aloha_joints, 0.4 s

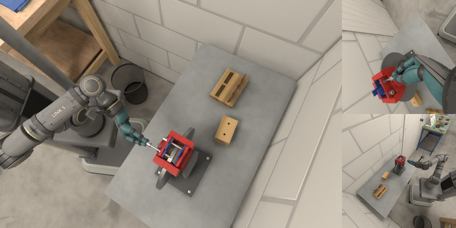R joints -74 -54 -41 130 -88 89 -125, 409 -120 264, 91 -42 0, -16 -35 -92, 0, tips 12 36 105, 20 43 105, 5 43 105. Torso joints 360. Base. Camera 554 -234 846, -12 33 -94, 99 12 -9
[-1.294, -0.938, -0.709, 2.261, -1.532, 1.549, -2.184, 0.00, 0.012, 0.036, 0.105, 0.020, 0.043, 0.105, 0.005, 0.043, 0.105, 0.360, 0.000, 0.000, 0.000]

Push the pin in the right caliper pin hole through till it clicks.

[-1.336, -0.891, -0.818, 2.183, -1.576, 1.477, -2.206, 0.00, 0.013, 0.046, 0.101, 0.019, 0.037, 0.104, 0.005, 0.040, 0.104, 0.360, 0.000, 0.000, 0.000]
